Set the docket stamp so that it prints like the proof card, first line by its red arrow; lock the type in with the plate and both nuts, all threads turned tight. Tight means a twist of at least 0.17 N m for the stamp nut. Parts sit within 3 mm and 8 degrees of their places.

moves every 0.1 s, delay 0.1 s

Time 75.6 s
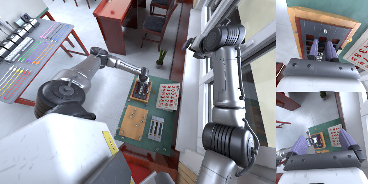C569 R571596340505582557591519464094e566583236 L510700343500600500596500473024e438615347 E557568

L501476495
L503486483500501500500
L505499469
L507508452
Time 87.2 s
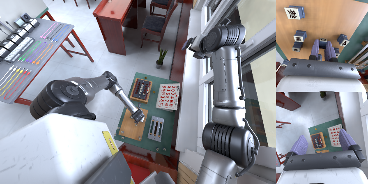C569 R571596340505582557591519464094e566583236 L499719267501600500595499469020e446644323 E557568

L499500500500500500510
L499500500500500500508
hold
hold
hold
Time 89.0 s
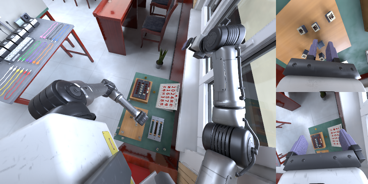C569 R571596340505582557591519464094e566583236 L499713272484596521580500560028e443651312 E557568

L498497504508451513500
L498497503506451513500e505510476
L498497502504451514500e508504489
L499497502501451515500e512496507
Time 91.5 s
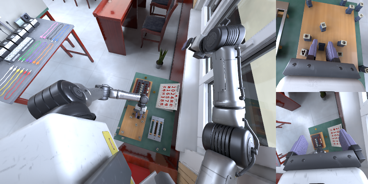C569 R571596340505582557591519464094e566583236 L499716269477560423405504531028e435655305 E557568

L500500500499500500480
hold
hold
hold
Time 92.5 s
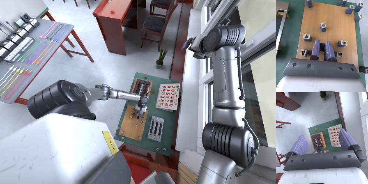C569 R571596340505582557591519464094e566583236 L499716269477559423405504531016e435655305 E557568

L501489503512499496500
L501496506519500494500
L502501507526500492500
L503503509531499491500
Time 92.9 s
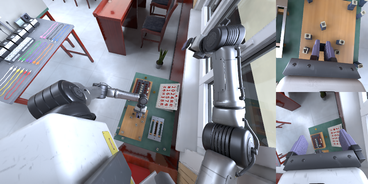C569 R571596340505582557591519464094e566583236 L500712270482575437405503532016e431653308 E557568

L502503510533499490500
L502503511534500489500
L503502511535500489500
L504501511535499489500
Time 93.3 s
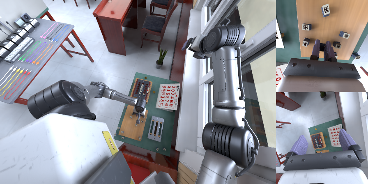C569 R571596340505582557591519464094e566583236 L501714275495597478405502532016e427652309 E557568

L504500511535499489500
L503500511534500490500
L503501510532500491500
L503504509528499492500
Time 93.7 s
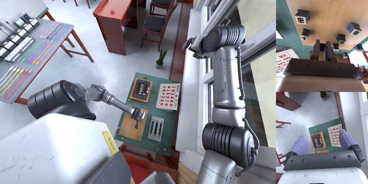C569 R571596340505582557591519464094e566583236 L502714279510596526405501532016e426654304 E557568

L502507506520499494500
L501510503512500496500
L500509502
L499507501502500500500
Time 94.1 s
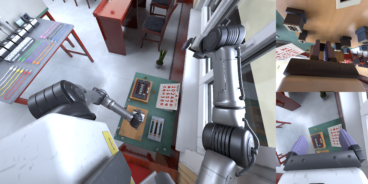C569 R571596340505582557591519464094e566583236 L503717281517585549405501531016e427656299 E557568

hold
hold
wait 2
L501500500500500500510
L501500500500500500508
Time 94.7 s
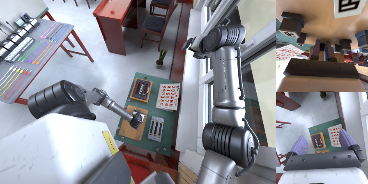C569 R571596340505582557591519464094e566583236 L503718281516585550405500531016e427657298 E557568

hold
hold
hold
hold
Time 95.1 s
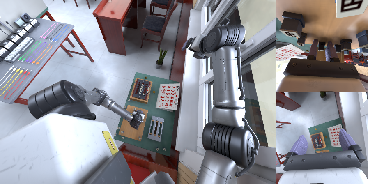C569 R571596340505582557591519464094e566583236 L503718281517585550405500531026e427657298 E557568

hold
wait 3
L499493497e500499504
L498485495499500500504
L498480496495500502500
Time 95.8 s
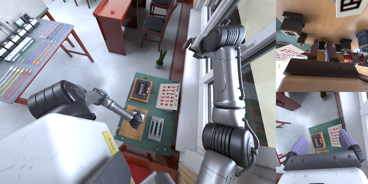C569 R571596340505582557591519464094e566583236 L503717281517585550405500531024e427657298 E557568

L499481499490500504500
L501487503482500506500
L502494505476500508500
L502501506474500509500e501491519
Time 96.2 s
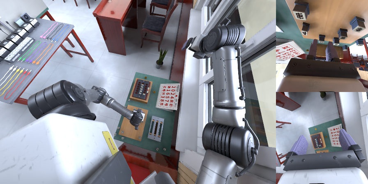C569 R571596340505582557591519464094e566583236 L502710280512592537405500531028e426655302 E557568

L501504505475500508500
L501503504481500506500
L501501502488500504500
L501500500494500502500
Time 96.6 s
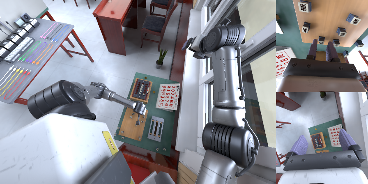C569 R571596340505582557591519464094e566583236 L503710282502600505405500532028e427652308 E557568

hold
hold
hold
hold
L501500503
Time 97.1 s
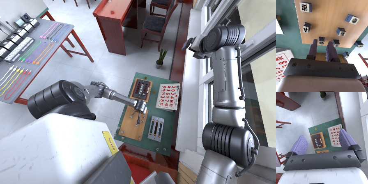C569 R571596340505582557591519464094e566583236 L503710282500600500405500532028e427652309 E557568

L502500506
L502500508500499500500
L502500507
L501501504
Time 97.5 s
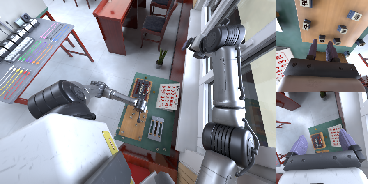C569 R571596340505582557591519464094e566583236 L504710285500600500405500531028e427651310 E557568

hold
L500500500
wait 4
L500503500
L500507501
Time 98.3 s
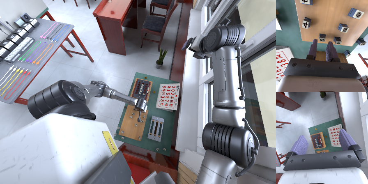C569 R571596340505582557591519464094e566583236 L504710285500600500405500531028e427651310 E557568

L500512500
L500514500
L500512500
L500508500
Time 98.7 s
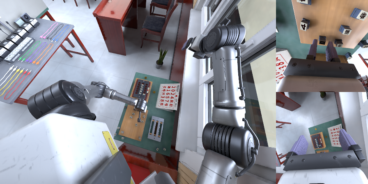C569 R571596340505582557591519464094e566583236 L504715285500600500405500531028e428652309 E557568

L501504500
hold
L500500500
L500500500500500499479
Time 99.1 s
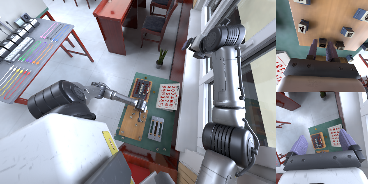C569 R571596340505582557591519464094e566583236 L504717285500600500405500531028e428652308 E557568

hold
hold
hold
hold
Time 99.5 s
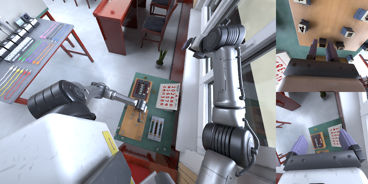C569 R571596340505582557591519464094e566583236 L504717285501600500405501531026e428652308 E557568

hold
hold
hold
L500493500
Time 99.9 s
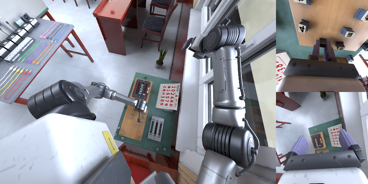C569 R571596340505582557591519464094e566583236 L504717285501600500405501531016e428652308 E557568

L500486502
L502482510
L505480519500499500500
L508475533e504487522
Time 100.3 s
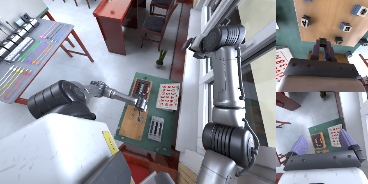C569 R571596340505582557591519464094e566583236 L505711288501600500405501531016e427651310 E557568

L511471543500499501500e506483527
L513467551501498501500e507481529
L513466552
L512466550500499500500
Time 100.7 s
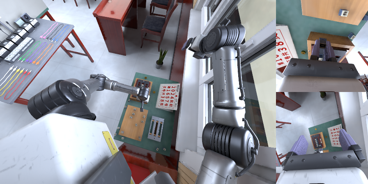C569 R571596340505582557591519464094e566583236 L509699306500600500404500529016e429645320 E557568

L512470547500499500500
L510480537500499500500
L507493525
L502512512
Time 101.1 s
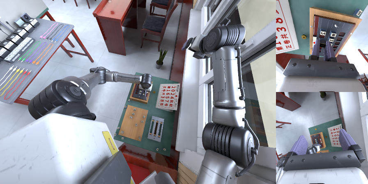C569 R571596340505582557591519464094e566583236 L514688323500600500404500527016e432638329 E557568

L501525504
L500527499
L500519500
L500509500
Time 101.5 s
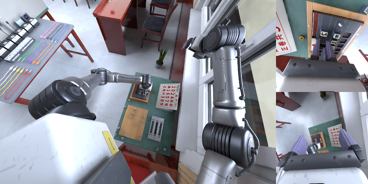C569 R571596340505582557591519464094e566583236 L514697325500600500404500527016e433639327 E557568

L500503500
hold
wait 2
L500501500497500499500
L500502500492499497500
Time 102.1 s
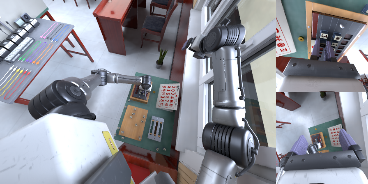C569 R571596340505582557591519464094e566583236 L514698325500600500404500527016e433640327 E557568

L500502500491499496500
L500503500
L499503501
L498502503
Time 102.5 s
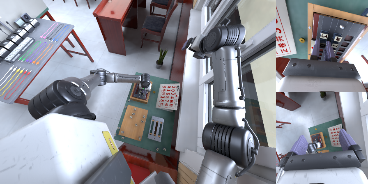C569 R571596340505582557591519464094e566583236 L514699325504599491404506526016e432640326 E557568

L498501504502500501500
L498501502505500502500
L499502500506500503500
L499503499506500503500
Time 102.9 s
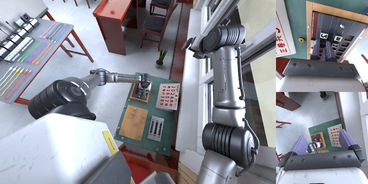C569 R571596340505582557591519464094e566583236 L514700326503600493404505527016e432640327 E557568

L500504499505500503500
L500503499
L500503499
hold
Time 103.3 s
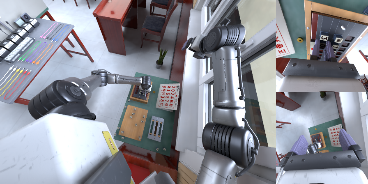C569 R571596340505582557591519464094e566583236 L514701325500600500404500527016e434641326 E557568

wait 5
L499501499
hold
hold
L500501499500500500510
L500501499500500500508
hold
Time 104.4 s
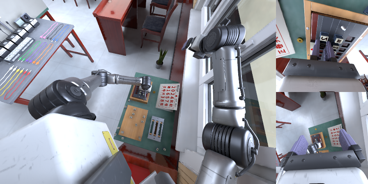C569 R571596340505582557591519464094e566583236 L514701325500600500404500527016e433641325 E557568

hold
hold
hold
hold
hold
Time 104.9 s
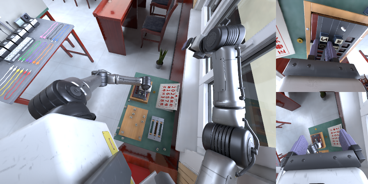C569 R571596340505582557591519464094e566583236 L514702325500600500404500527024e434641325 E557568

hold
hold
hold
L500499501
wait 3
L500493500
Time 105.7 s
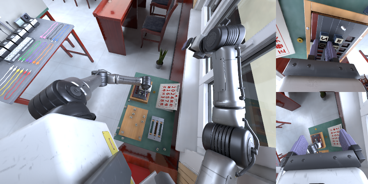C569 R571596340505582557591519464094e566583236 L514701325500600500404500527024e434641326 E557568

L499483499500501500504
L497471495500504500500
L494466488500509500500
L488475474500520500500
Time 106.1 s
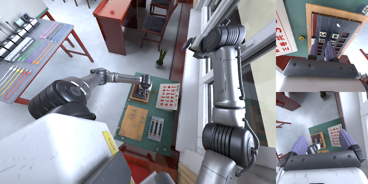C569 R571596340505582557591519464094e566583236 L513693324500600500405500531024e432639327 E557568

L481490460500532500500e488491507
L475505448500540501500
L473512444500544501500
L472515441500546500500
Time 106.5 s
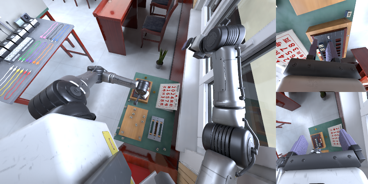C569 R571596340505582557591519464094e566583236 L505690307500600501428500570028e428636330 E557568

L472515440500547500500
L472515441500547500500
L473515442499547501500
L473514442499546501500
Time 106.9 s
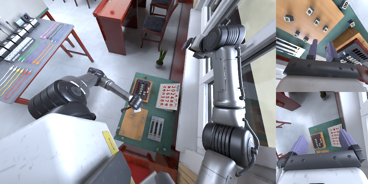C569 R571596340505582557591519464094e566583236 L494696282501600501488499599028e426638327 E557568

L472514441500546500500
L472515440500546500500e513515484
L472515441500546500500e518516482
L473514442500546501500
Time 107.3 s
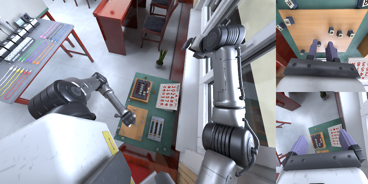C569 R571596340505582557591519464094e566583236 L482702258501600500552499586028e429644321 E557568

L472515442500546501500
L474518444499544500500
L477520451500539500500
L483515464500529500500
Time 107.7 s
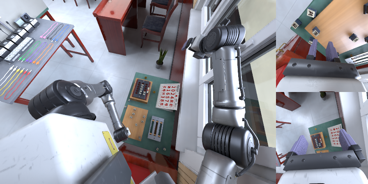C569 R571596340505582557591519464094e566583236 L471709235501600500593499537028e437652311 E557568

L489508477500518501500
L494503490499509501500
L498501497
L500501500500500500500
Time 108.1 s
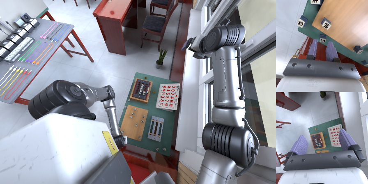C569 R571596340505582557591519464094e566583236 L467712226500600500599500514028e442656303 E557568

hold
L500500500
hold
hold
hold
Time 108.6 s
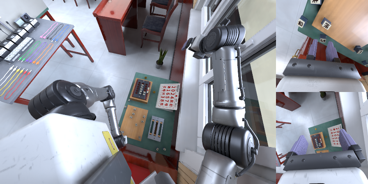C569 R571596340505582557591519464094e566583236 L467713226500600500599500514028e442656303 E557568

L501503499
L501506499500501500500
L501511499
L501513500500501500500
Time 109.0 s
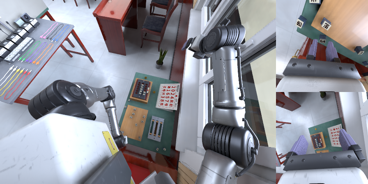C569 R571596340505582557591519464094e566583236 L467714226500600500599500513028e443656303 E557568

L501512500
L500508500
L500504500
hold
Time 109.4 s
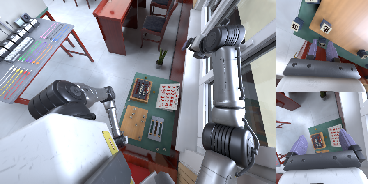C569 R571596340505582557591519464094e566583236 L468719226500600500599500513028e443656302 E557568

hold
L500500500500500500479
hold
hold
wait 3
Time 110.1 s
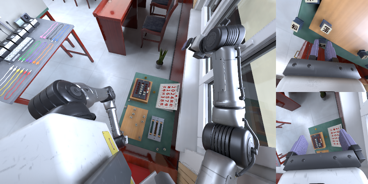C569 R571596340505582557591519464094e566583236 L468719226500600500599500513017e443656302 E557568

hold
hold
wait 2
L500493500
L500485500e503498504
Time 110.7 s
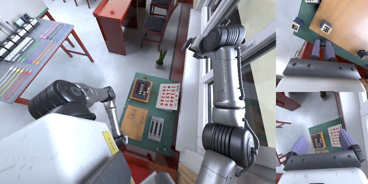C569 R571596340505582557591519464094e566583236 L468719226500600500599500513016e443656302 E557568

L501477502500499500500e503497506
L502475505500496500500e500497508
L507480515500489500500
L512488527500480500500
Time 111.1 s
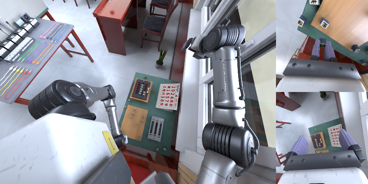C569 R571596340505582557591519464094e566583236 L468709227500600500599500517016e443655304 E557568

L519492542500469500500
L524491552500461500500
L526490558500457500500
L527490559500456500500
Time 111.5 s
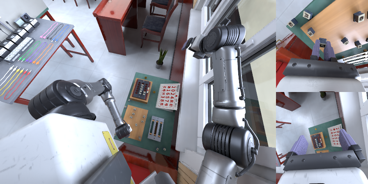C569 R571596340505582557591519464094e566583236 L477705245500600500580500560016e436650313 E557568

L527491559500456500500e484481523
L527491558500456500500e488482521
L527490558501456499500
L527490558501456500500
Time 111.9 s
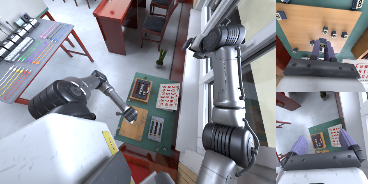C569 R571596340505582557591519464094e566583236 L488701270500600499529501596016e429642323 E557568

L527490558500457500500
L527490559500457500500
L527490559500456500500
L526490558501456500500
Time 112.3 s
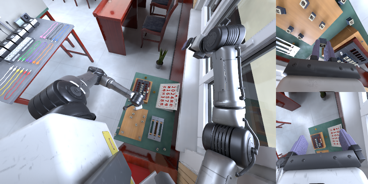C569 R571595340505582557591519464094e566583236 L499697294500600499467500594016e426637328 E557568

L527490558501456500500
L527490557500457500500e512497505
L525491553500460500500
L522492547501465500500
